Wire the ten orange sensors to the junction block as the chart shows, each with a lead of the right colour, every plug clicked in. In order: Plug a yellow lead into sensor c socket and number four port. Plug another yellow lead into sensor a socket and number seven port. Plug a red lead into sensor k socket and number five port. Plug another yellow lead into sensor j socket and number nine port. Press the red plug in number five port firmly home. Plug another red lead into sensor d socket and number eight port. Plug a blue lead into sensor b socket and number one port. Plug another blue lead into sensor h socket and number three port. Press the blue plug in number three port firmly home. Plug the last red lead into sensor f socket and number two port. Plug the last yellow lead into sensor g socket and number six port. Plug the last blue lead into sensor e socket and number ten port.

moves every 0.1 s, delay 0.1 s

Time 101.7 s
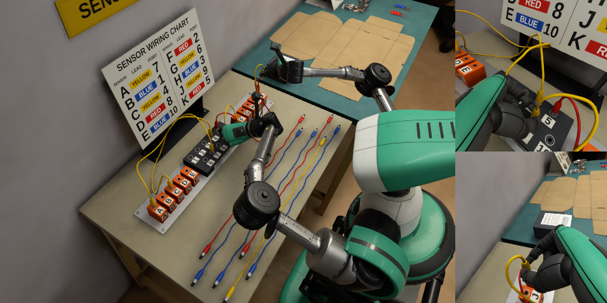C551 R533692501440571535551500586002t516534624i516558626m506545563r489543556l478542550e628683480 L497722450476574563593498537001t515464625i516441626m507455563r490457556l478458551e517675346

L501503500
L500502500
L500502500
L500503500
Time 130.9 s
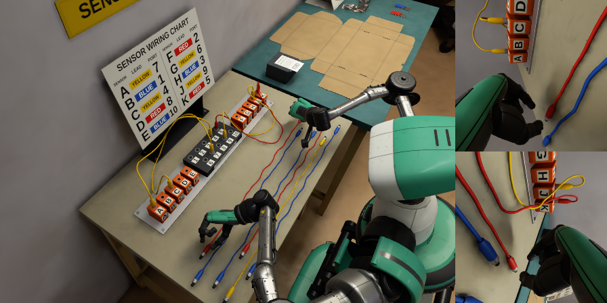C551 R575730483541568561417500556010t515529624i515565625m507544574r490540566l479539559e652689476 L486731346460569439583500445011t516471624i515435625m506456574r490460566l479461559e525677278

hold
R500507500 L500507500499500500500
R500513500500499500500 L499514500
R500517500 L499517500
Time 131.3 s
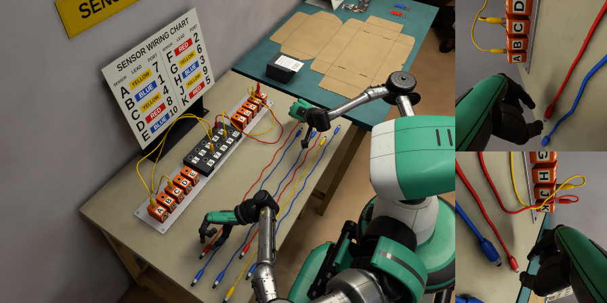C551 R575733483541568561417500556010t515529624i515565625m507544574r490540566l479539559e652689476 L486734346460568439584499445011t516471624i515435625m506456574r490460566l479461559e524677279

R501515500 L500515500
R500512500 L500512500
R500509499 L500509500
hold
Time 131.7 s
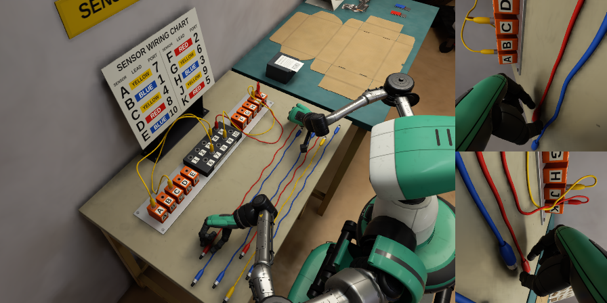C551 R575738483541568561417500555010t515529624i515565625m507544574r490540566l479539559e651691476 L486739346460568439584499445011t515472624i515435625m506456574r490460566l479461559e523679280

R500501500
hold
hold
Rt501503500i500498500 Lt501497500i500502500
Rt501509498i501493498m500500498r500500498l500500499 Lt501495500i500504500
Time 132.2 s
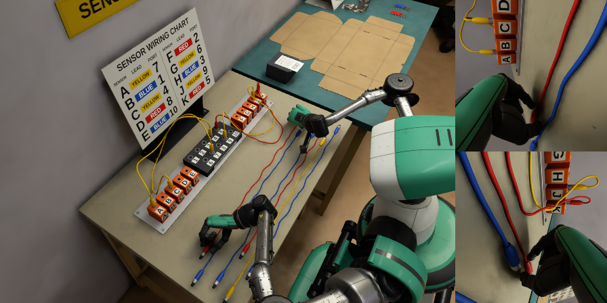C551 R575738483541568561417500555010t514529624i515565625m507544574r490540566l479539559e651691476 L486739346460568439584499445010t514471624i515435625m506456574r490460566l479461559e523679280

Rt502515496i502486496m500500497r500500497l500500497 Li500504500
Rt503518494i503483494m500500497l501500497 Lt500496500i500505500
Rt502512496i502488496m500500497r500500497 Lt501496500i501506500
Rt501505499i501495499m500500497r500500497l501501498 Lt501496500i501506500
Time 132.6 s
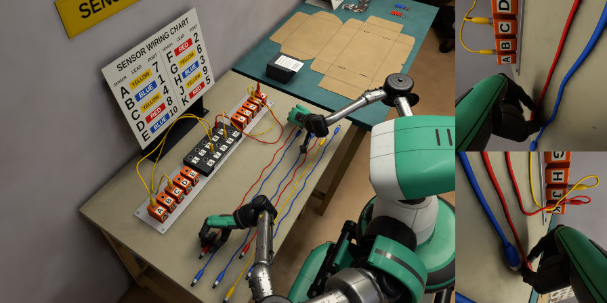C551 R575738483541568561417500555001t515536623i516559624m507544570r491540563l479539556e651691476 L486739346460568439583499445003t515466624i515438626m506456574r490460566l479461559e523679280

Rt501504499i501496499m500500497l500500498 Lt501500500
Rm500500497r500500497l500500498 Lt501493498i502510497m500500499r500500499l500500499
Rt501507498i501494498m500500497l500500498 Lt502485494i503517493m500500497r500500497l500500497
Rt501509497i501492497m500500497r500501497l500501498 Lt502478491i504522490l501500497
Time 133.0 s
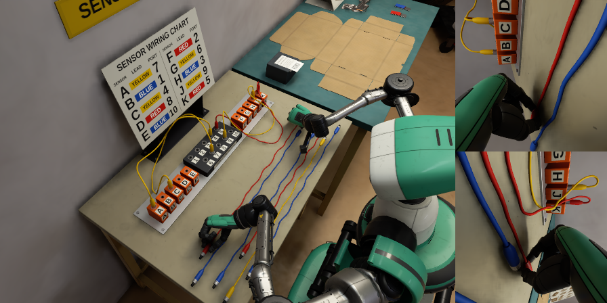C551 R575738483541568561417500555001t515535623i516560624m507544567r491540560l479540554e651691476 L486739346460568439583500445002t515465624i516441626m506456573r490460565l478461559e523679280

Rt501511496i501490496m500500497l500501498 Lm500500497r500500497
Rt502513496i502488496r499501498 Lt502479492m500500497r500500497l501499498
Rt501506498i501494498m500501498r499501499l500501499 Lm500500497l501499498
Rt501504499i500496499l500501499 Lm500500497r500500497l500500498
Rt502506498i501494498r500501499 Lm500500497l500500498
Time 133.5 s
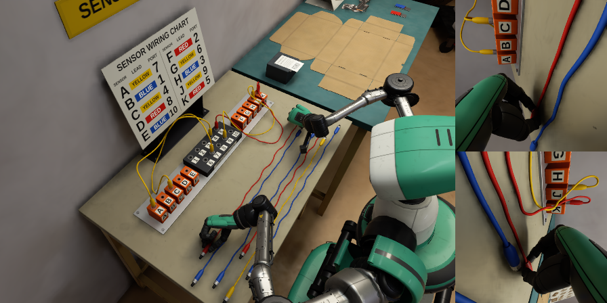C551 R575738483541568561417500555001t515536623i516560624m507545563r490541557l478541551e651691476 L486739346460568439584500445000t515464624i516441625m506456569r490460561l479460555e523679280

Rt501504499i500496499r500501499 Lm500500497r500499497l500500498
Rt501505499i501495499r500502499
Rt501507498i501493498 Lm500500497l500499498
Lr499499499
Ri501492498
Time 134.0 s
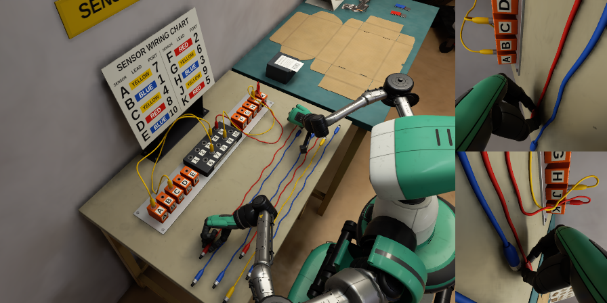C551 R575738483541568561417500555002t515536623i516560624m507545563r490543556l478542551e651691476 L486739346460568439584500445001t515464624i516441625m506456564r490459557l479459551e523679280

Rt501508498
Lm500499499r500499499l500499499
Rt502511497i502489497
Rt502513495i502487495
Rt501507498i501493498
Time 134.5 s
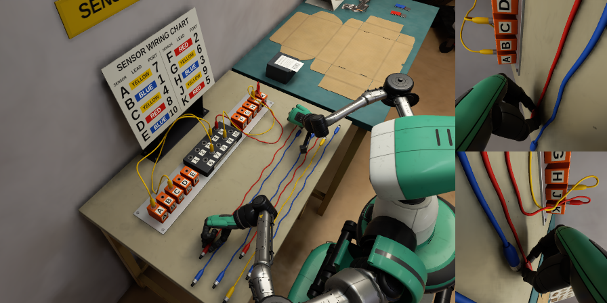C551 R575738483541568561417500555001t515536623i516560625m507545563r490543556l478542551e651691476 L486739346460568439584500445001t515464624i516441625m507455563r490458556l478458551e523679280

Rt500499500i500501500
hold
Rt500498500i500502500
hold
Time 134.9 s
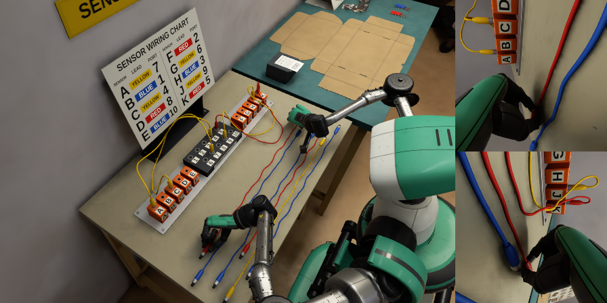C551 R575738483541568561417500555003t514535623i516561625m507545563r490543556l478542551e651691476 L486739346460568439584500445001t515464624i516441625m507455563r490458556l478458551e523679280

hold
hold
Ri500501500
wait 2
R500499500
Rt501500501i500502501m499498512r500497510l501497509
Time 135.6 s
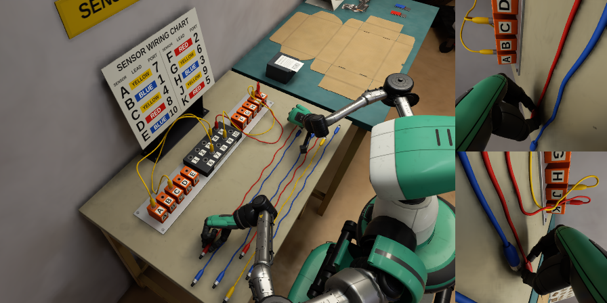C551 R575738483541568561417500555005t514534623i516562624m507545563r490543556l478542551e651691476 L486739346460568439584500445001t515464624i516441625m507455563r490458556l478458551e523679280

Rt501502501i500500501
R500500500t501503501i500498501
Rt500504500i500497500l500500502
Rt500505500i500495500
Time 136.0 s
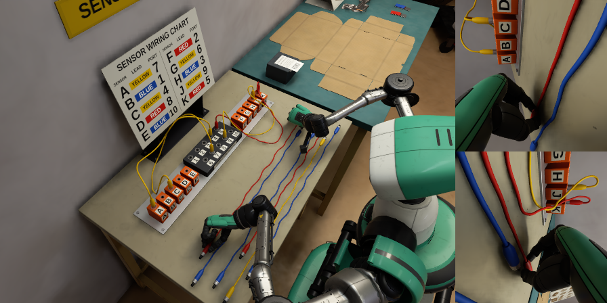C551 R575738483541568561417500555002t515535625i516562626m506543574r490540565l479539560e651691476 L486739346460568439584500445001t515464624i516442625m507455563r490458556l478458551e523679280

Rt501504499i501495499
Rt502513495i502487495m500500498r500500498l500501498
Rt503521491i504479491m500500497r500500497l501500497
Rt502519492i503481492m500500497r500500497l501500497
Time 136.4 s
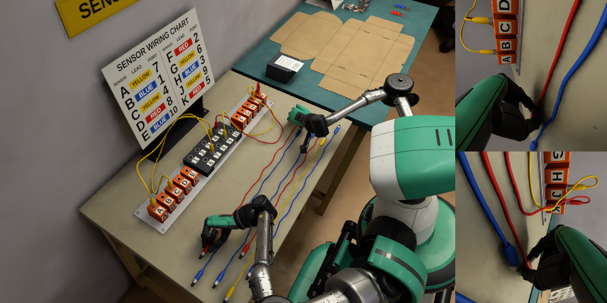C551 R575738483541568561417500555000t515537624i516560625m506543573r490540564l479539558e651691476 L486739346460568439584500445001t515464624i516442625m507455563r490458556l478458551e523679280

Rt502516494i502484494m500500497r500500497l501500497
Rt502518493i503482493m500500497r500500497
Rt502511496i502489496m500500497r500500497l500500498
Rt501509497i501491497m500500497r500500497l500500498
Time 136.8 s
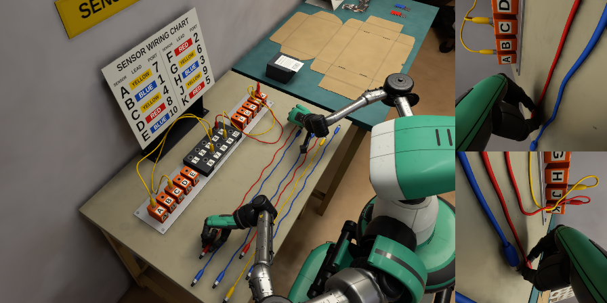C551 R575738483541568561417500555000t515537624i516560625m506543569r490540560l479539555e652691476 L486739346460568439584500445001t515464624i516442625m507455563r490458556l478458551e523679280

Rt501511496i501489496m500500497l500500498
R500498500t501510497i501491497m500500497r500501498l500501498 L501500500
R500489499m500500497r500501498l500501498 L501492500
R498478498m500500497 L501481501
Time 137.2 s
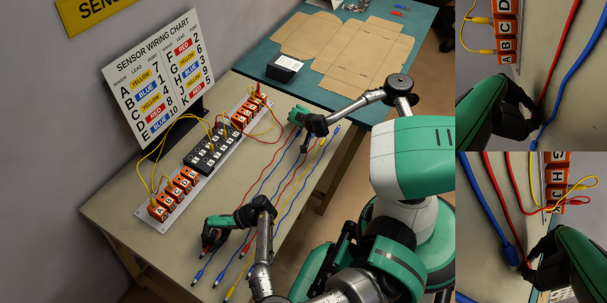C551 R575737483541568561417500555000t515537624i516561625m506544565r490541557l479540552e652691476 L486739346460568439583499445001t515464624i516442625m507455563r490458556l478458551e523679280

R494465495500502503500m500501498r499501499l500501499 L501468503502499501500t503482493i503517493r500499500
R490459492499504505500 L500461505503497501500t503488496i502511496r500499499e504486499
R481460489498507510500e480483498 L495462506508494501500t502491497i501509497e504488501
R474467487497509514500m500501499r500502499l500501499 L490466507512492502500e503491501
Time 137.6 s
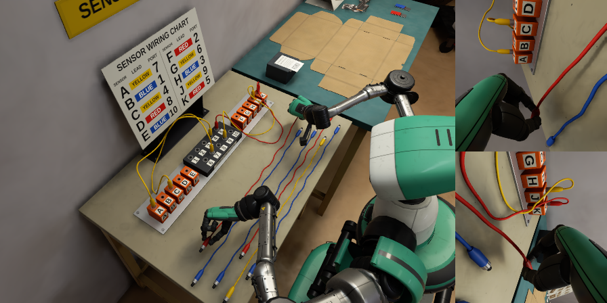C551 R571722480539572558420495559001t515537624i516561625m506544563r490542556l478541551e647686476 L485725348462571441586503448002t516464624i516441626m507455563r490457555l478458550e525675279

R471471486497511516500 L487470506515490503500e502495500
R471473486496511516500e471484495 L487472506515490503500e502493501
R471472487496511517500e472478492 L487473506515489503500
R471473487496511517500e474473488 L487472507515490503500
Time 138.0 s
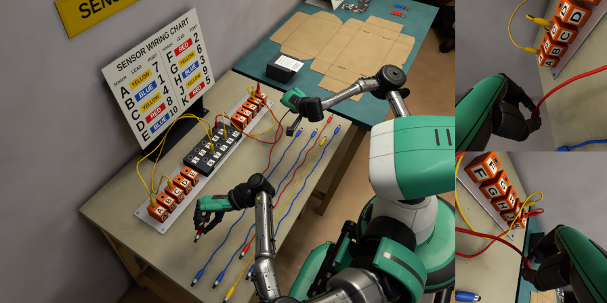C551 R558711474529582549433482572001t515537624i516561625m506545562r490543556l478542550e636679474 L480714351466581452592516463002t516465624i516441625m507455563r490457555l478458550e526672279

R472473486497512517500e477471487 L488473507516490503500
R472473486497511517500e478470484 L488473506516490503500
R472474486496511517500t502510497e480472483 L487474506515489503500
R472476487496511517500t502511497i502489497e481472481 L487474506515489503500
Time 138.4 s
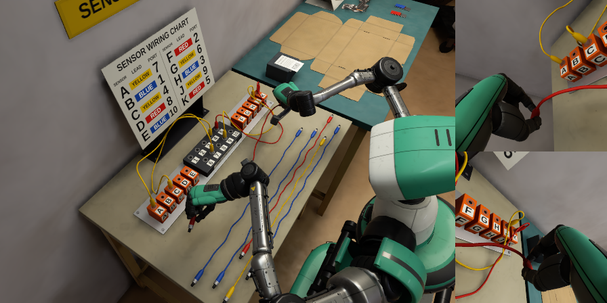C551 R546701468516590540451472582001t515537624i516561625m506545562r490543556l478542550e627667467 L475703354469589465595526482002t516465624i516441625m507455563r490457555l478458550e526670281

R473480487496511517500t502510497i502491497e481474480 L488476506515490503500
R473484487496511517500t502512496i502488496e481480481 L488479506516490503500
R474489487496511517500t502514495i502486495e481483481 L488483506516490503500
R474493487496511516500t502517493i502484494e481489483 L489488506515490503500
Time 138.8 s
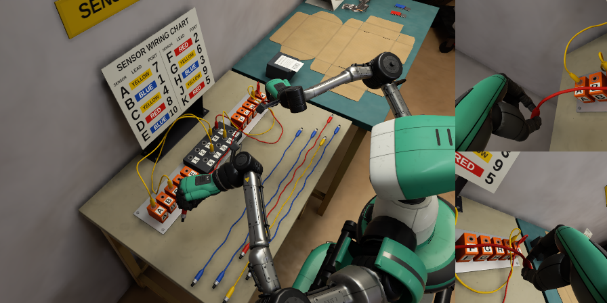C551 R536695463502594534469468590001t515537624i516561625m506545562r490543556l478542550e621659461 L470695357470593479595531500002t516465624i516441625m507455563r490457555l478458550e526668282

R475495487497511517500t502519492i503482493e480495485 L489490506515490503500
R475498487497511517500t503520492i504480492 L489494505515490503500
R475500488496511517500t503521491i504478491 L489497505515490503500
R475501488496511517500e480500486 L490499505516489503500
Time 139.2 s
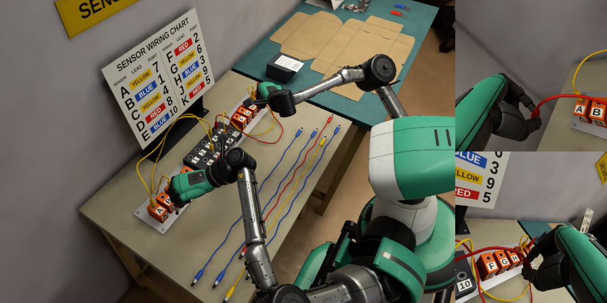C551 R523693457483594530495468595000t515538624i517560625m506545562r490543556l478542550e611657454 L465692360467594496592532523002t516465624i516441625m507455563r490457555l478458550e525669285

R476501488496511517500e480496482 L490500505516489503500
R476501487497511517500e481498482 L490500505515490503500
R476501486496511517500 L490501505515490503500
R476502487496511517500 L490501506515490503500
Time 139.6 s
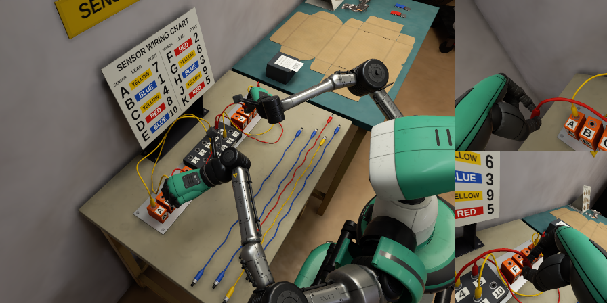C551 R513694451466589530517475595000t515538624i516560625m506545562r490543556l478542550e603657447 L461692363463592512586529543002t516465624i516441625m507455563r490457555l478458550e523670286

R475501488496511517500 L490501506516490503500
R475501487497511517500 L490501506516490503500
R475501486496511516500 L490501505515490502500t500490497
R476503486496511516500 L490501505515490502500
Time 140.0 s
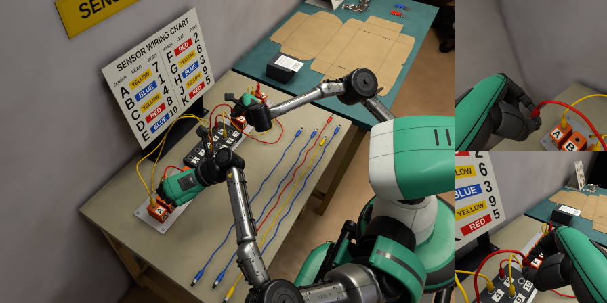C551 R502694446451581532537486592000t515538624i516560625m506545562r490543556l478542550e594661440 L456693366457587525577521560002t515465624i516441625m507455563r490457555l478458550e522672288

R476511487497511516500 L490501505515490503500
R478520488497510516500 L491501506515490503500
R485532492498506511500 L492501505513491502500e498500506
R493539497499503505500 L493501505512492502500
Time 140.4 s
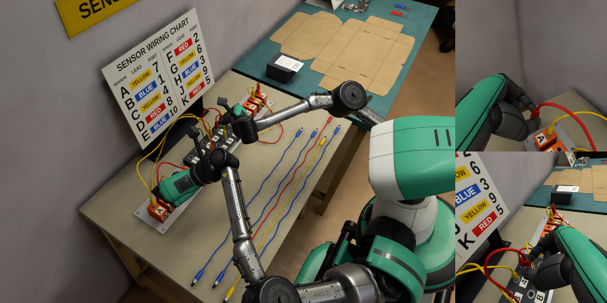C551 R493701442440572536550499586000t515538624i516560625m506545562r490543556l478542550e587668433 L452693368450579536567509573002t515465624i516441625m507455563r490457555l478458550e521673290

R499539499t502517493i503482493 L494500504510493502500
R500534499t501510496i502488496 L495501503508494502500
R500526500t501508497i502490497 L496500502506496501500
R500519500i501491497 L497500502505497501500
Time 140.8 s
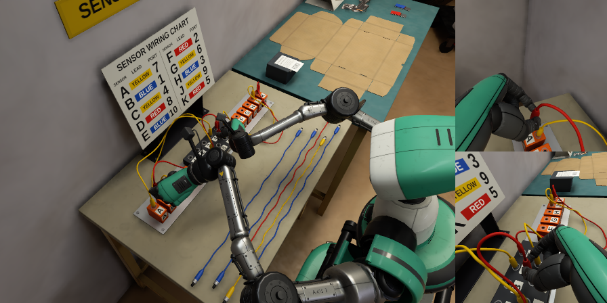C551 R492716442440571536551499586001t515537624i516560625m506545562r490543556l478542550e585674434 L449693370445573540561502580002t514465624i516441625m507455563r490457555l478458550e520674292

R501510500
hold
hold
hold
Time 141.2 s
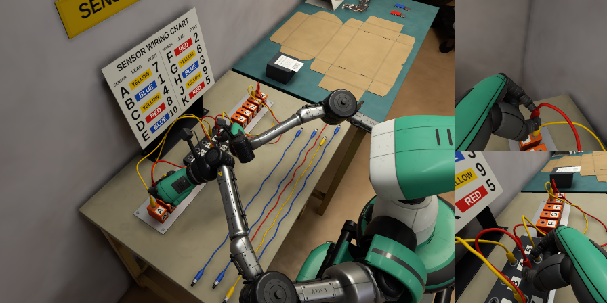C551 R492718442440571536551499586001t515537624i516561625m506545562r490543556l478542550e584675434 L449693370444572541559500580002t514465624i516441625m507455563r490457555l478458550e520674292

hold
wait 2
R500501499502500499500
R500503498503500498500e495508497
R500504498503500498500e496510499
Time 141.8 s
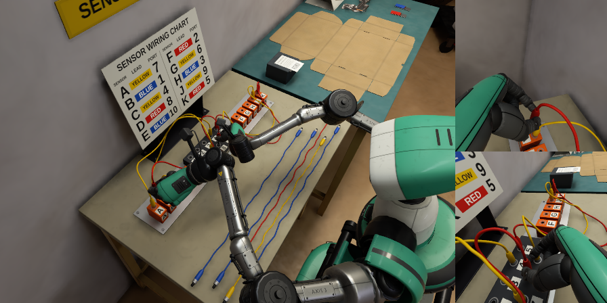C551 R492719442441571537551497586001t515537624i516561625m506545562r490543556l478542550e584676433 L449693370444572541560500580002t514465624i516441625m507455563r490457555l478458550e520674292

R500504499e498509501
R500503500
R500503500
R501503500
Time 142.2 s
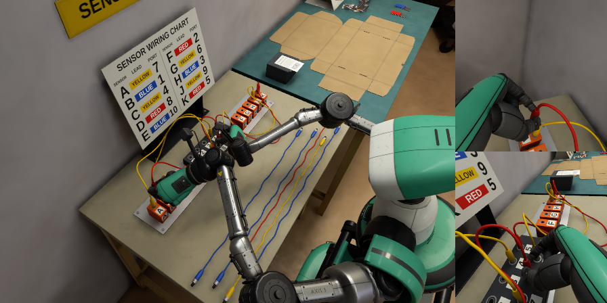C551 R492720441442572539551495586001t515537624i516561625m506545562r490543556l478542550e583678434 L449693370444572541559500580002t514465624i516441625m507455563r490457555l478458550e520674292

R500502500
R500503500
R500503500 Lt503490497
R500503500t500509498i502490497
